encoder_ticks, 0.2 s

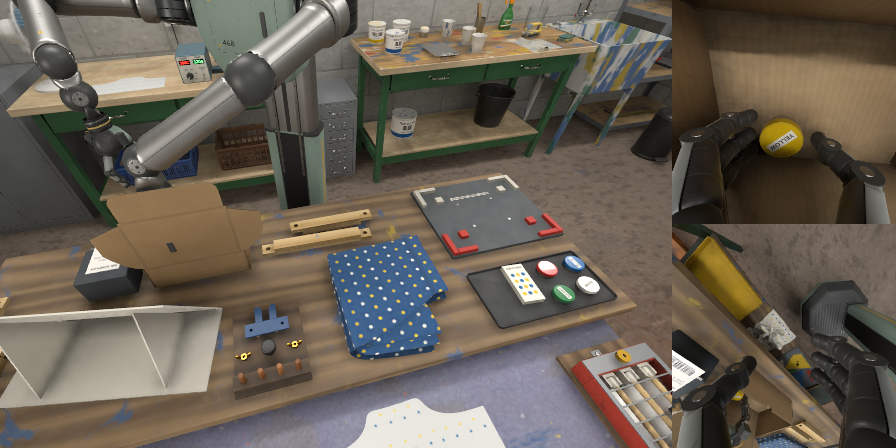R joints 107 67 -124 123 -63 2 -36, 416 -295 148, 0 18 -98, -100 0 0, 62, tips 0 -41 145, 23 39 147, 0 39 147, -23 39 147. L joints 83 -10 -123 50 -60 10 96, 592 -41 22, 5 2 -100, -50 87 -1, 62, tips 0 40 145, 23 -38 147, 0 -40 147, -23 -38 147. Torso joints 862. Base. Camera 1009 502 717, -68 -20 -71, -27 96 -1
3268,2805,641,3443,1330,2072,1634,62,0,-41,145,23,39,147,0,39,147,-23,39,147,2991,1932,653,2621,1361,2165,3144,62,0,40,145,23,-38,147,0,-40,147,-23,-38,147,862,0,0,2048

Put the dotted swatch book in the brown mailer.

3267,2805,641,3443,1330,2071,1634,62,0,-41,145,23,39,147,0,39,147,-23,39,147,2997,1936,658,2631,1357,2163,3147,62,0,41,145,23,-40,147,0,-39,147,-23,-39,147,862,0,0,2048
